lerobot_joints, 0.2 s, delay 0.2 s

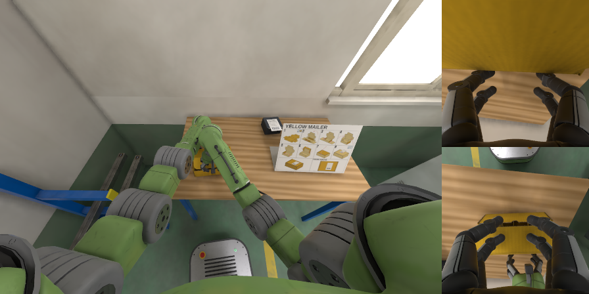R joints -26 -15 73 52 49 -135 -13, 479 -17 172, 7 0 -100, 2 100 0, 39, tips 18 -28 146, 18 27 146, -18 28 147, -18 -28 147. L joints -18 52 11 14 20 -75 -52, 698 4 70, 22 -6 -97, 2 100 -5, 70, tips 18 43 147, 18 -43 147, -18 -43 147, -18 43 147. Torso joints 804. Base. Head -7 53. Camera 108 -9 823, 60 -7 -80, -12 -99 0
{"right_j1.pos": -25.6, "right_j2.pos": -14.6, "right_j3.pos": 73.3, "right_j4.pos": 51.8, "right_j5.pos": 48.8, "right_j6.pos": -135.5, "right_j7.pos": -13.0, "right_grip.pos": 31, "right_thumb_x.pos": 18.4, "right_thumb_y.pos": -27.6, "right_thumb_z.pos": 146.4, "right_index_x.pos": 18.4, "right_index_y.pos": 27.5, "right_index_z.pos": 146.2, "right_middle_x.pos": -18.4, "right_middle_y.pos": 28.0, "right_middle_z.pos": 146.9, "right_ring_x.pos": -18.4, "right_ring_y.pos": -27.6, "right_ring_z.pos": 146.6, "left_j1.pos": -17.7, "left_j2.pos": 51.9, "left_j3.pos": 11.0, "left_j4.pos": 13.8, "left_j5.pos": 19.9, "left_j6.pos": -74.5, "left_j7.pos": -52.1, "left_grip.pos": 55, "left_thumb_x.pos": 18.3, "left_thumb_y.pos": 42.6, "left_thumb_z.pos": 146.8, "left_index_x.pos": 18.4, "left_index_y.pos": -43.0, "left_index_z.pos": 146.9, "left_middle_x.pos": -18.4, "left_middle_y.pos": -42.8, "left_middle_z.pos": 146.7, "left_ring_x.pos": -18.4, "left_ring_y.pos": 42.8, "left_ring_z.pos": 146.6, "t1.pos": 804.1, "forward.pos": 0.0, "left.pos": 0.0, "turn_left.pos": 0.0, "pan.pos": -7.1, "tilt.pos": 52.8}

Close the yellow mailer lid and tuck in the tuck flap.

{"right_j1.pos": -25.2, "right_j2.pos": -12.0, "right_j3.pos": 68.1, "right_j4.pos": 51.4, "right_j5.pos": 45.6, "right_j6.pos": -130.9, "right_j7.pos": -16.4, "right_grip.pos": 31, "right_thumb_x.pos": 18.4, "right_thumb_y.pos": -27.7, "right_thumb_z.pos": 146.4, "right_index_x.pos": 18.4, "right_index_y.pos": 27.6, "right_index_z.pos": 146.1, "right_middle_x.pos": -18.4, "right_middle_y.pos": 27.8, "right_middle_z.pos": 146.9, "right_ring_x.pos": -18.4, "right_ring_y.pos": -27.3, "right_ring_z.pos": 146.6, "left_j1.pos": -17.7, "left_j2.pos": 52.2, "left_j3.pos": 10.7, "left_j4.pos": 13.7, "left_j5.pos": 19.9, "left_j6.pos": -74.5, "left_j7.pos": -52.2, "left_grip.pos": 55, "left_thumb_x.pos": 18.4, "left_thumb_y.pos": 42.5, "left_thumb_z.pos": 146.8, "left_index_x.pos": 18.4, "left_index_y.pos": -42.7, "left_index_z.pos": 146.9, "left_middle_x.pos": -18.4, "left_middle_y.pos": -43.5, "left_middle_z.pos": 146.6, "left_ring_x.pos": -18.4, "left_ring_y.pos": 43.4, "left_ring_z.pos": 146.5, "t1.pos": 804.1, "forward.pos": 0.0, "left.pos": 0.0, "turn_left.pos": 0.0, "pan.pos": -7.1, "tilt.pos": 52.8}
